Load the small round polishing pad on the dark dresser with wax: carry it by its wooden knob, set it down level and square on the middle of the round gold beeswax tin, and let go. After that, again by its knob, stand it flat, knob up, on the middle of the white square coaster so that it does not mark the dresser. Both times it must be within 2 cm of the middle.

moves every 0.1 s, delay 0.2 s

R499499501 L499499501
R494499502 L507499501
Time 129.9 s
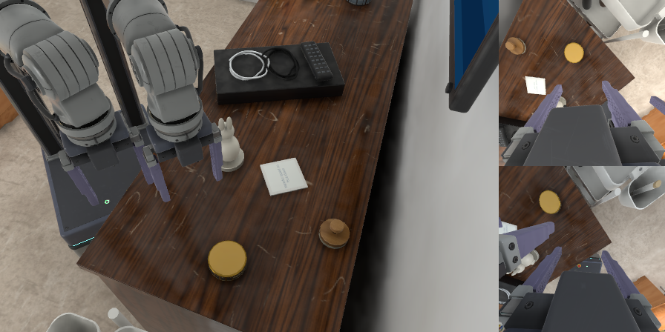C553 R447626333500600500411500455080e429563351 L476626335500600500411500455080e464563357

R485499505 L520499502499500499500
R473499509 L537499504498500499500
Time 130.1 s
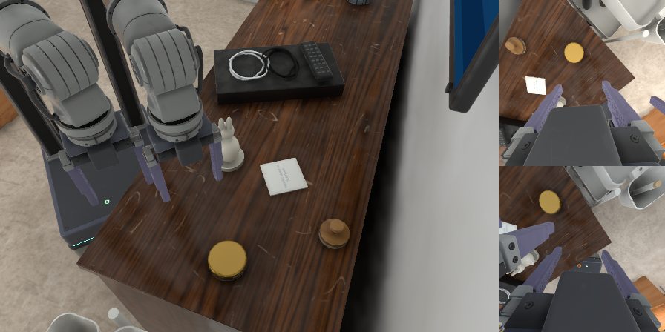C553 R446626334500600500411500455080e429563351 L478626335500600500411500455080e465563357

R463499513 L551498505497500499500
R457499516 L559498506497500498500
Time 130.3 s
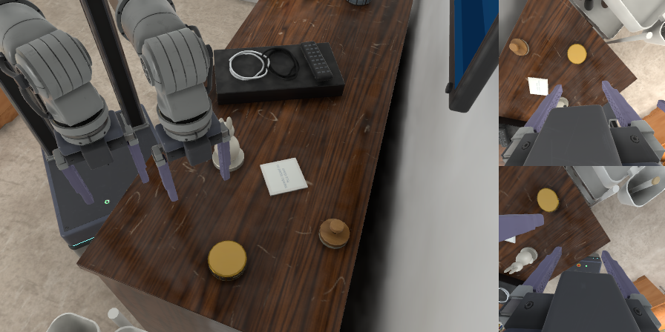C553 R442626335500600500411500455080e425563353 L483626335501600499411500455080e470563358

R456499516 L561498506496500498500
R455499515 L562498506496500498500
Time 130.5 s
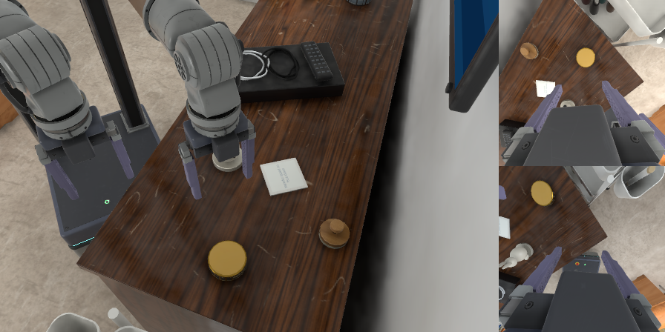C553 R434626338500600500411500455080e417563356 L494626337501600497411500455080e480563360

R455499515 L562498506497500498500
R455499515 L561498505497500498500
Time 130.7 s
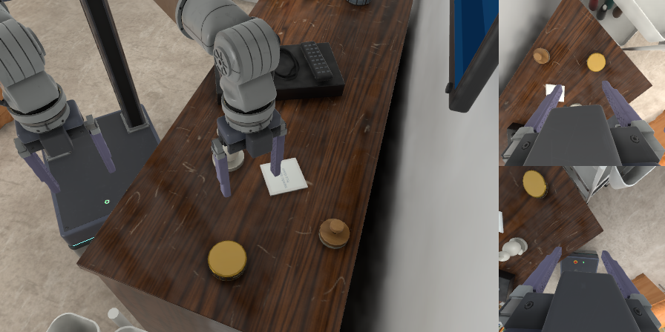C553 R426626340500600500411500455080e409563359 L507625338502600494411499455080e490563362

R454499516 L562498506497500498500
R457499515 L559498506497500498500
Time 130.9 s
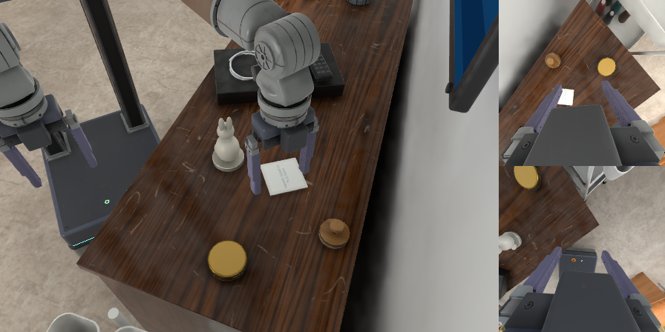C553 R417626343500600500411500455080e401563362 L518625339504600493411500455080e500563363

R461499514 L554498505497500498500
R468499511 L544498504497500498500
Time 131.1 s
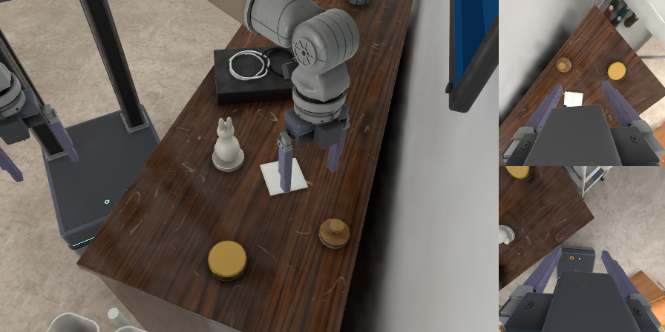C553 R407625347500600500411500455080e393563366 L533625340505599490411500455080e511563365

R475499508 L534498504
R484499505 L521498503
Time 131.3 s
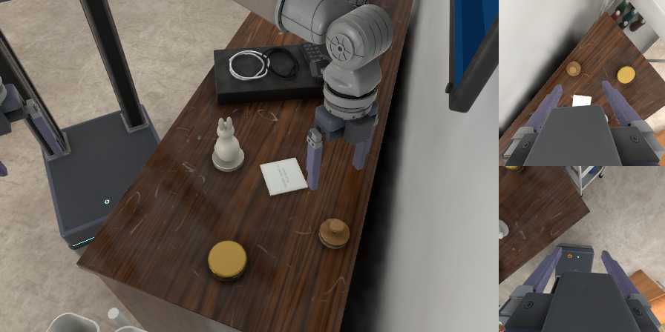C553 R401625349500600500411500455080e387563369 L542625341506599488411500455080e519563366

hold
R497499501
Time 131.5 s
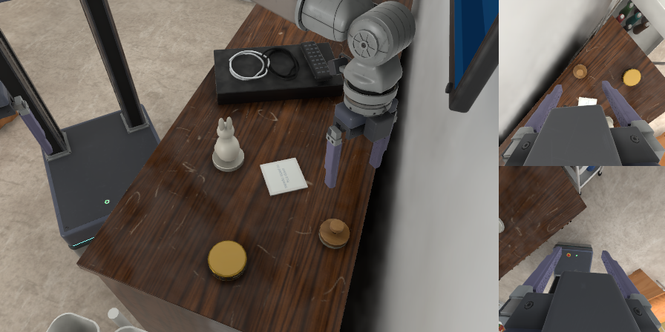C553 R399625350500600500411500455080e384563370 L545625341506599488411500455080e523563367

hold
hold
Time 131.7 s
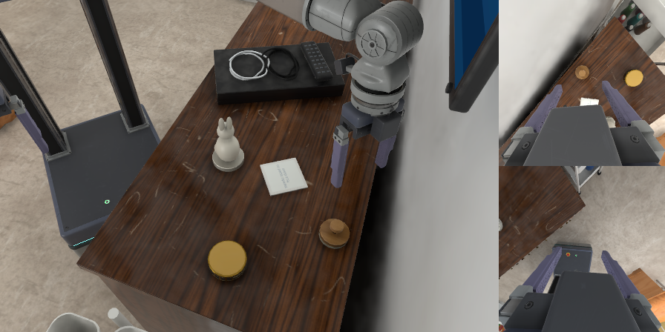C553 R398625350500600500411500455080e383563370 L545625341506599488411500455080e524563367

hold
hold
hold
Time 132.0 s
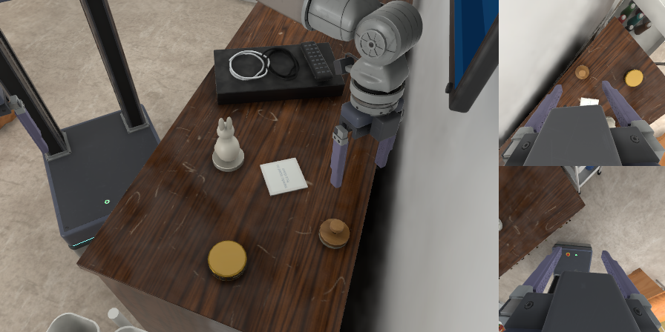C553 R398625350500600500411500455080e383563370 L545625341506599488411500455080e524563367

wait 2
R499502501e499504500 L500502500e500504501
R499508501e499509500 L500508500e500509501
R499516500e500517500 L499515500e500517501
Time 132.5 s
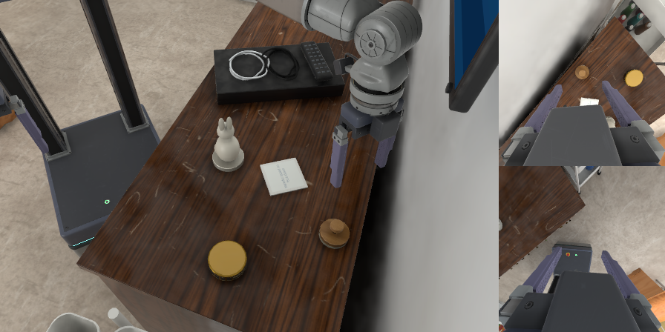C553 R398626350500600500411500455080e383563370 L545625341506599488411500455080e524563366

R499522500e500521500 L499521501e499521501
R499527500e500524500 L499526501e500524500
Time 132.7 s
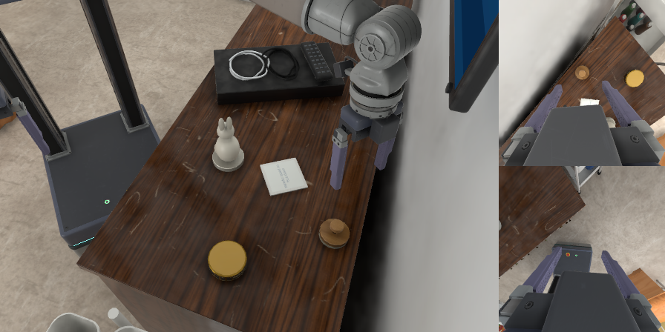C553 R398629350500600500411500455080e383566370 L545628341506599488411500455080e524566366

R499530501e500525500 L500530500e501525499
R499530500e500525500 L499530500e501525499
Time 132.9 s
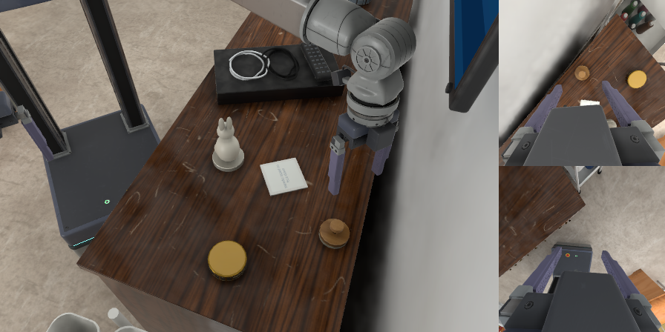C553 R398633350500600500411500455080e383571370 L545633341506599488411500455080e524571366

R500531500e500525500 L499530500e500525500
R500530500e500524500 L499529501e499524501
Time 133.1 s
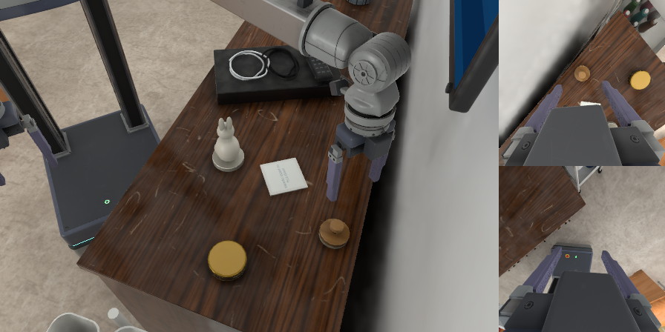C553 R398639350500600500411500455080e383576370 L545638341506599489411500455080e524576366

R499531501e500524501 L500530501e500524501
R499530501e500525501 L500529500e500525501
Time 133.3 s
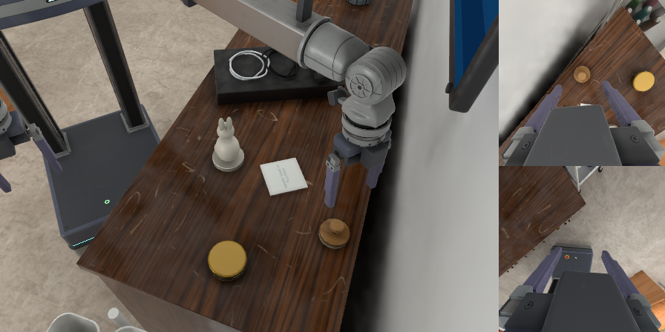C553 R398644350500600500411500455080e383581370 L545643341506599489411500455080e524581366

R499531501e500525500 L499530500e500525500
R500531500e500525500 L499530500e499525501
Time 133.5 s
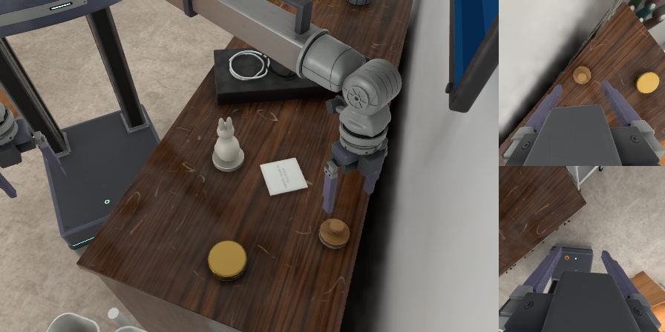C553 R398648350500600500411500455080e383586370 L545648341506599489411500455080e524586366

R499531500e500525500 L499530501e499525501
R499531500e500525500 L499530501e500525501
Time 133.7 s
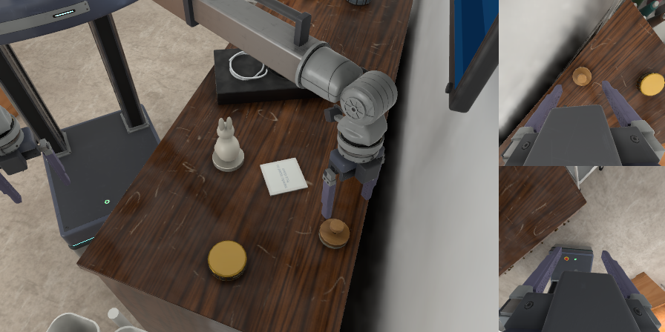C553 R398654350500600500411500455080e383591370 L545653341506599489411500455080e524591366

R499530501e500525500 L499530501e500525501
R500529501e500525500 L499529500e500525501
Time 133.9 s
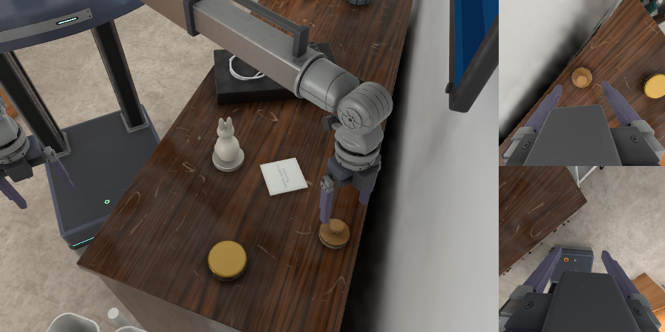C553 R398659350500600500411500455080e383596370 L545658341506599489411500455080e524596366

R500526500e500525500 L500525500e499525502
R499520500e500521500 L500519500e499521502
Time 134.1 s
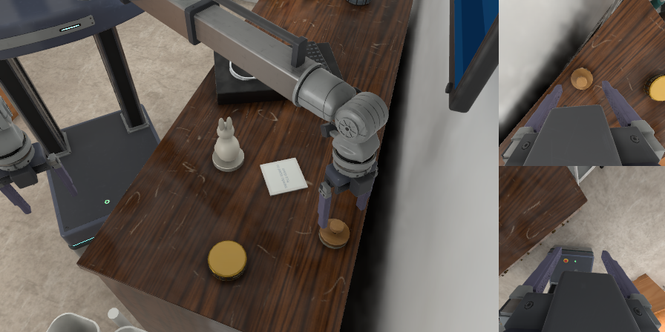C553 R398663350500600500411500455080e383601370 L545663341506599489411500455080e524601366

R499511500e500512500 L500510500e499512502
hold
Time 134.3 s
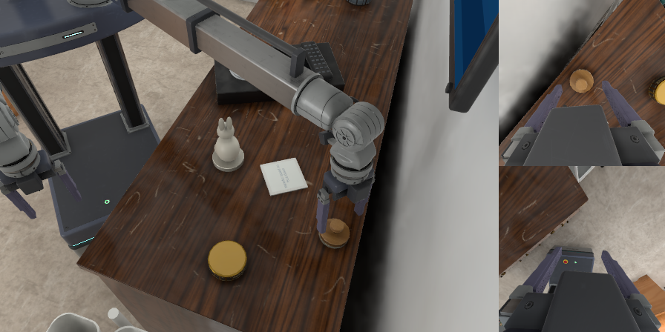C553 R398668350500600500411500455080e383605370 L545668341506599488411500455080e524605366

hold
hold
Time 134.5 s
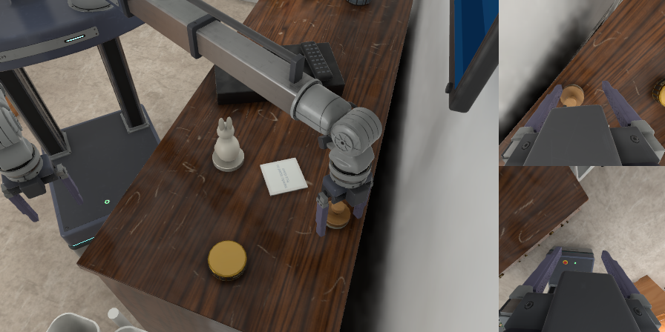C553 R398669350500600500411500455080e383606370 L545669341506599488411500455080e524606366

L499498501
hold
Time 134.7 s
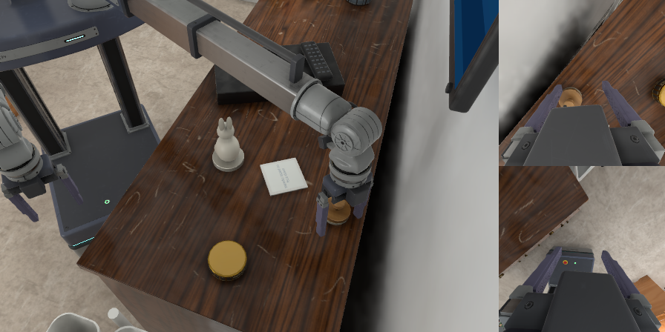C553 R398669350500600500411500455080e383606370 L545669341506599488411500455080e524606366

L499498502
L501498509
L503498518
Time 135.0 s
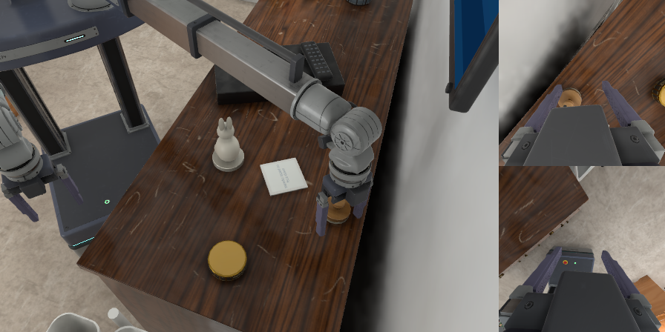C553 R398669350500600500411500455080e383606370 L545669341506599488411500455080e524606367

L506498529499500500500
L506498534
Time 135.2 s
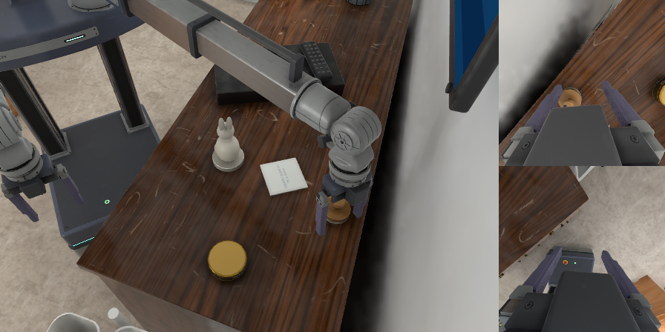C553 R398669350500600500411500455080e383606370 L546669343506599488411500455080e524606369

L505498530
L503498521
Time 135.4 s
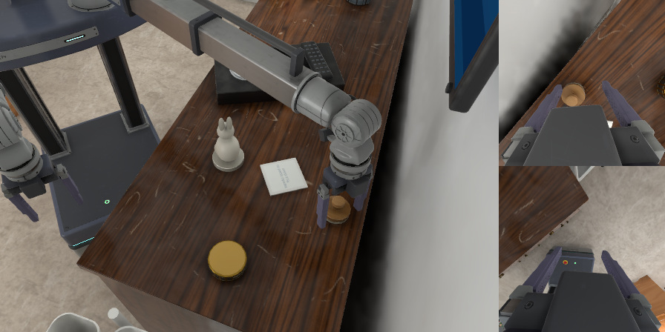C553 R398669350500600500411500455080e383606370 L547669349506599487411500455080e525606376

L501499510
L501499504
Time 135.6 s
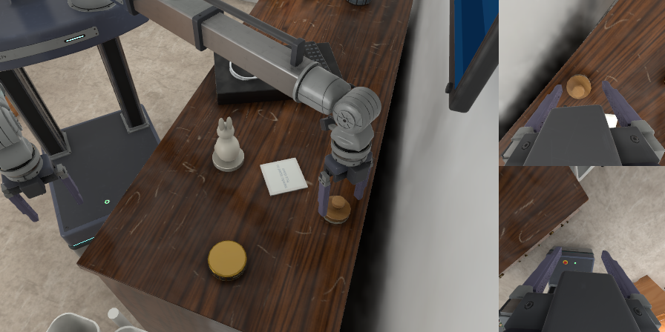C553 R398669350500600500411500455080e383606370 L548668355506599487411499455080e525606380

hold
hold
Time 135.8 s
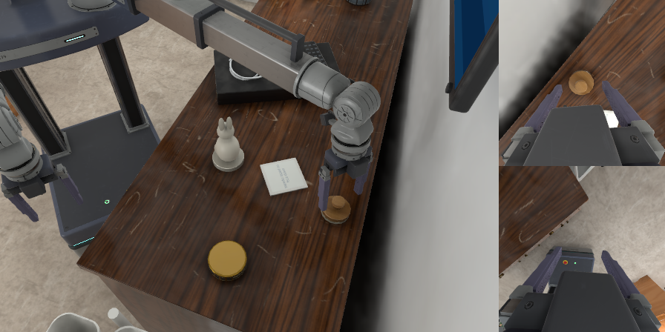C553 R398669350500600500411500455080e383606370 L548668356506599487411500455080e526606381

hold
R499502501 L499501500
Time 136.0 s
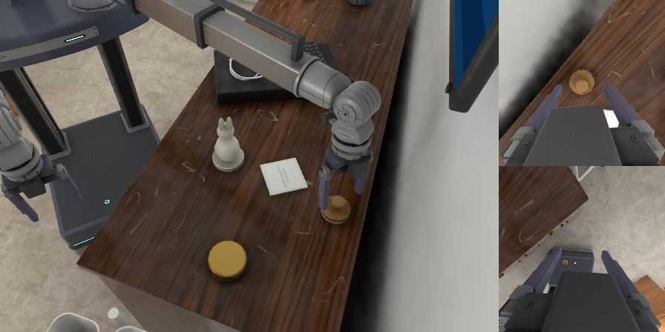C553 R398669350500600500411500455080e383606370 L548669356506599487411500455080e526606381

R499509501e500510500 L499508500e499510500
R499517500e500518500 L499517500e499518500
R500522500e500523500 L500521500e499523500
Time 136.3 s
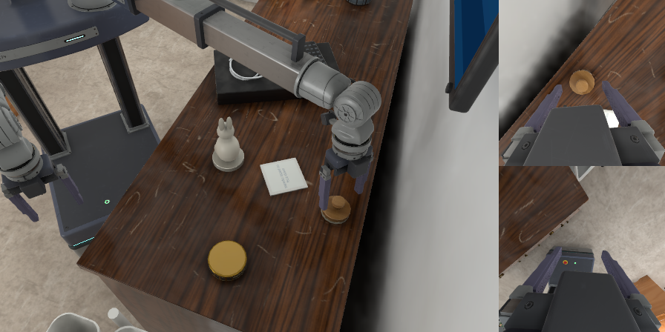C553 R398670350500600500411500455080e383608370 L548669356506599487411500455080e526608381

R500520500e500521500 L500520501e499521500
R500513500e500514500 L499512501e499514500
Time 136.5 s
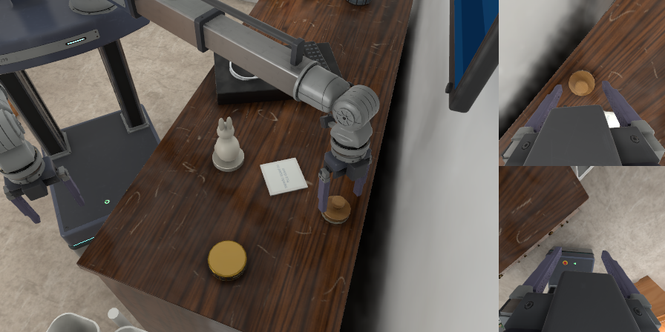C553 R398673350500600500411500455080e383612370 L548673356506599487411500455080e526612381

R499504500
L499498500
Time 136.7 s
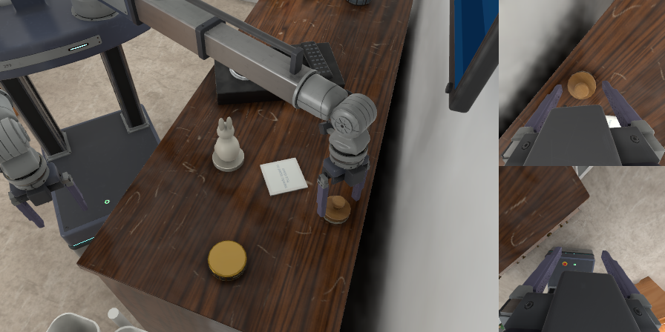C553 R398678350500600500411500455080e383615370 L548678356506599487411500455080e526615381

hold
hold
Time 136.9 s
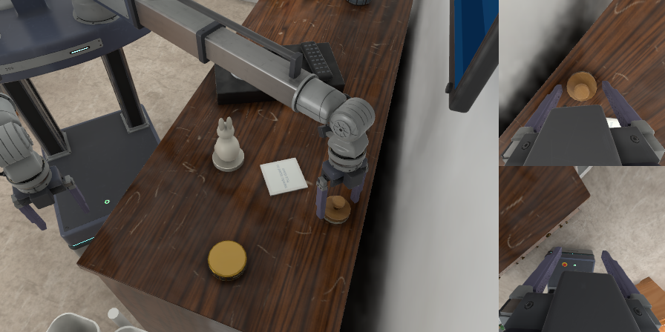C553 R398678350500600500411500455080e383615370 L548678356506599487411500455080e526615381

L500498500500500500460
L500498500500500500460
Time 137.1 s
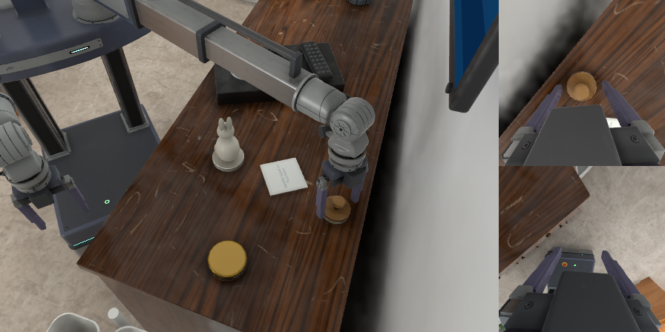C553 R398678350500600500411500455080e383615370 L548678356506599487411500455080e526615381

L499498501500500500460
L499499501
L499499501500500499460
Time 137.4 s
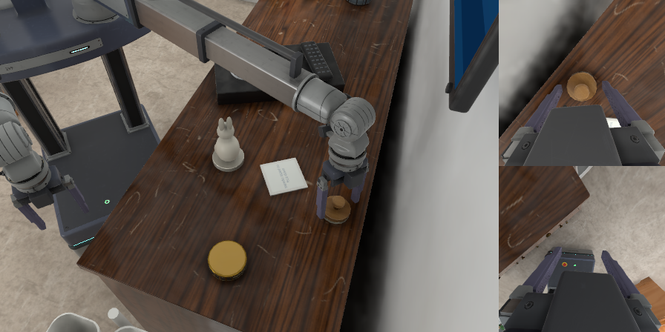C553 R398678350500600500411500455080e383615370 L548677356506599487411500455067e526615381

L500499500500500499460
L499499500500500500460
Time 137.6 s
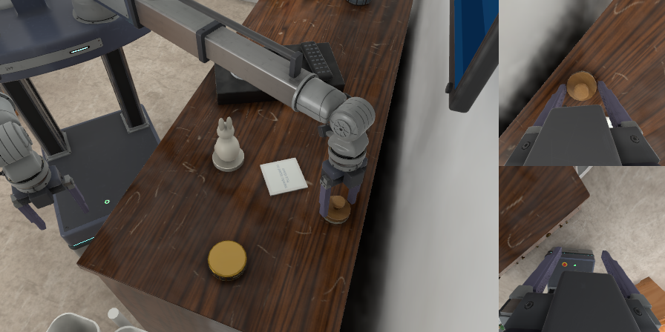C553 R398678350500600500411500455080e383615370 L548677356506599487411500455054e526615381

L500499500500500500460
L500499500500500500464
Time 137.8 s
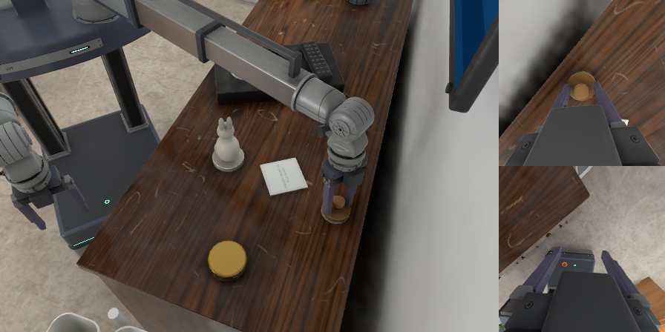C553 R398678350500600500411500455080e383615370 L548677356506599487411500455031e525615381

hold
hold
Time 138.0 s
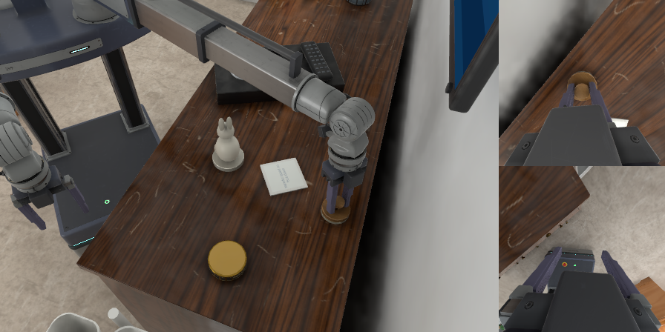C553 R398678350500600500411500455080e383615370 L548677356507599487411500455026e526615381

hold
L499498501
R499493500e500494500 L499493501e499494501
R499485500e500486500 L499484501e500486500
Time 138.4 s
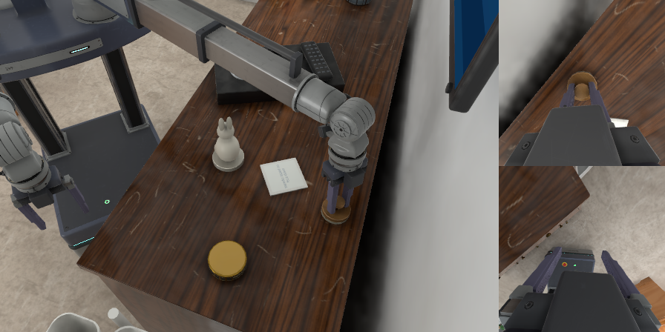C553 R398678350500600500411500455080e383615370 L548677356506599487411500455026e526615381

R499476501e500478500 L499475500e500478500
R500474501e500475500 L499474500e500475500
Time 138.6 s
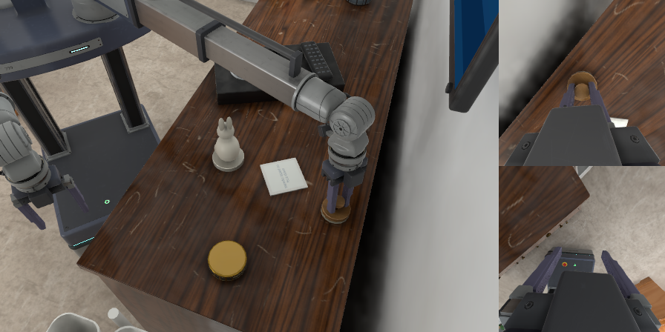C553 R398676350500600500411500455080e383613370 L548675356506599487411500455026e525613381

R500478501e500479500 L499477500e500479500
R500487500e500488500 L500486500e500488500
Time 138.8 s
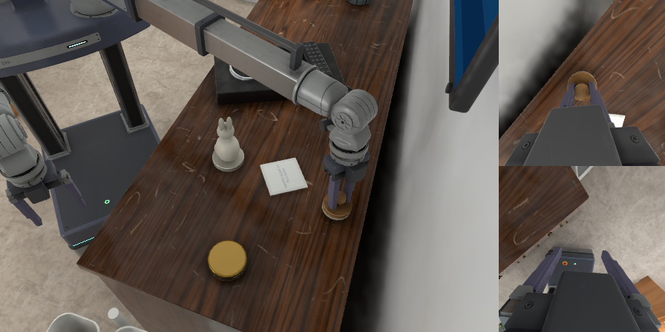C553 R398671350500600500411500455080e383608370 L548670356507599487411500455026e525608381

hold
hold
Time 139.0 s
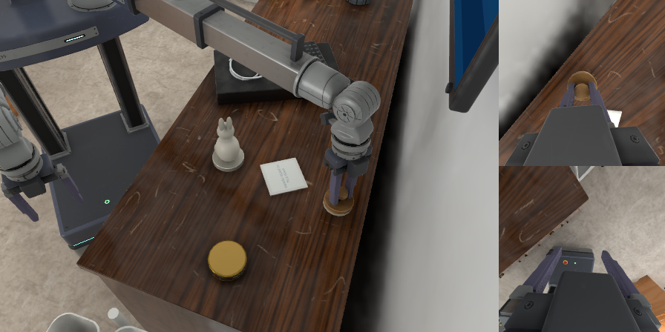C553 R398668350500600500411500455080e383605370 L548667356506599487411500455026e525605381

hold
hold
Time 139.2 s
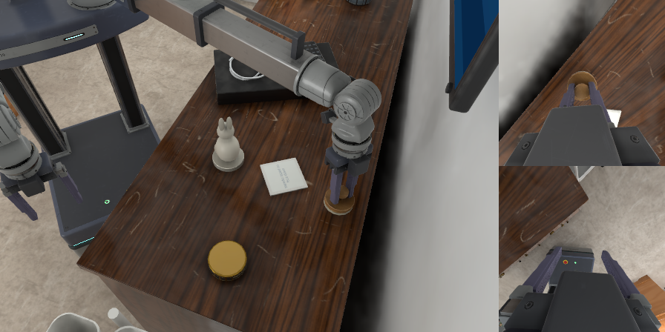C553 R398668350500600500411500455080e383605370 L549667356507599487411500455026e526605381

L488498495
L475498489
L459498480
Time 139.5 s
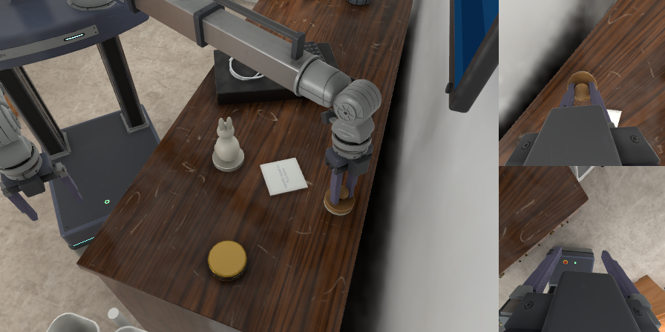C553 R398668350500600500411500455080e383605370 L548667355506599487411500455026e525605380

L451498476
L446499474
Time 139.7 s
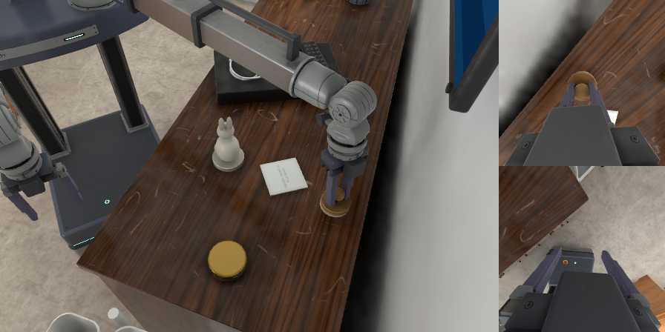C553 R398668350500600500411500455080e383605370 L541667352507599487411500455026e518605377

L445499473
L446498473
